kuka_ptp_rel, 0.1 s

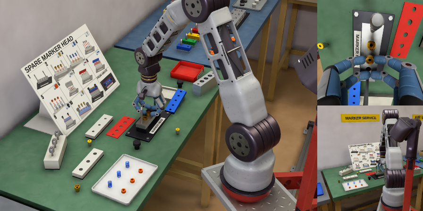R joints 72 26 117 0 38 -30, 440 -455 45, -1 1 -100, 75 -67 -1, 15, tips 18 -16 131, 18 15 131, -18 8 128, -18 -7 128. Torso joints 378. Base. Camera 1003 909 1078, -33 -76 -56, -91 41 0

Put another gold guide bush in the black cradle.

PTP_REL {A1 -0.02, A2 -0.10, A3 -0.03, A4 -0.01, A5 0.12, A6 -0.78}
GRIP(16.7)
SET_thumb({thumb_x 0.0, thumb_y -1.0, thumb_z -0.5})
SET_index({index_x 0.0, index_y 1.1, index_z -0.4})
SET_middle({middle_x 0.0, middle_y 1.5, middle_z 0.2})
SET_ring({ring_x 0.0, ring_y -1.4, ring_z 0.2})
